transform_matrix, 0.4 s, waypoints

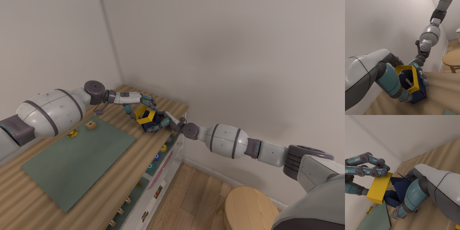R 755 -148 859, 31 93 -18, 94 -32 -6, 102, tips 21 -5 153, 30 122 155, 6 113 155. L 754 -123 941, -4 -41 -91, 12 90 -41, 97, tips 22 -2 153, 34 -121 156, 9 -117 155. Base. Head -24 44. Camera 182 -33 1465, 66 -29 -69, -41 -91 0
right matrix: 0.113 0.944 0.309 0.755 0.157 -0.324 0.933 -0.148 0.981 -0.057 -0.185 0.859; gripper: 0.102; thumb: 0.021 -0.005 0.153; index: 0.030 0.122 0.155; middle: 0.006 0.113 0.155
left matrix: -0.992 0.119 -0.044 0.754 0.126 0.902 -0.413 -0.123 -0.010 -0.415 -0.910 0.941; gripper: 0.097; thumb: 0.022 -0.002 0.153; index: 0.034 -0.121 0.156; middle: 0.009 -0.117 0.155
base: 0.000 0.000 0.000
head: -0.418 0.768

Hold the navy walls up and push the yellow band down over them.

right matrix: 0.114 0.944 0.309 0.755 0.157 -0.324 0.933 -0.149 0.981 -0.057 -0.186 0.859; gripper: 0.100; thumb: 0.021 -0.003 0.154; index: 0.030 0.121 0.155; middle: 0.006 0.110 0.155
left matrix: -0.993 0.114 -0.023 0.750 0.116 0.958 -0.263 -0.153 -0.008 -0.264 -0.965 0.941; gripper: 0.082; thumb: 0.022 -0.012 0.154; index: 0.034 -0.120 0.157; middle: 0.008 -0.108 0.154
head: -0.417 0.767
